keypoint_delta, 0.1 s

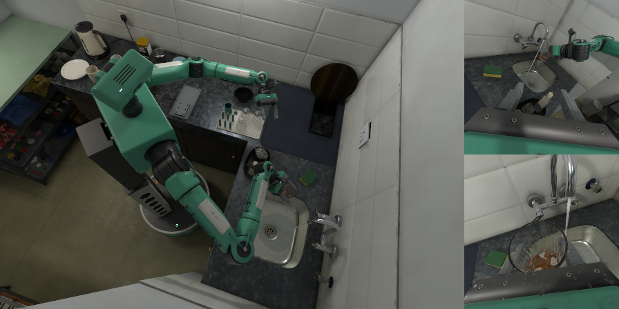R 334 1133 319, 73 57 -39, -48 0 -88, 67. L 242 1046 712, 21 34 -92, -90 -30 -32, 69. Base. Camera 2223, 3 91 42, 100 -4 0

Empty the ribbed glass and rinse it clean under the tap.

R500500499495499491505500509 L500500499500499499500499499 B500500500
